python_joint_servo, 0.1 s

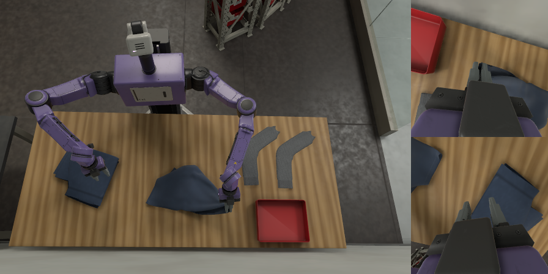R joints 125 62 66 110 -51 -93 53, 516 -252 982, 24 9 -97, 35 -94 0, 44. L joints 105 51 74 77 -79 -66 48, 708 345 952, 58 1 -82, 1 -100 0, 8. Torso joints 669. Base. Camera 792 180 2274, -32 6 -94, 7 100 4
right.servo_j([2.183, 1.075, 1.146, 1.919, -0.893, -1.616, 0.925])
right.gripper.move(0.044)
left.servo_j([1.827, 0.891, 1.296, 1.336, -1.378, -1.155, 0.839])
left.gripper.move(0.008)
torso.move(0.669)
base.move(0.000, 0.000, 0.000)

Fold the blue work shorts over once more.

left.servo_j([1.867, 0.916, 1.296, 1.394, -1.391, -1.162, 0.870])
left.gripper.move(0.004)
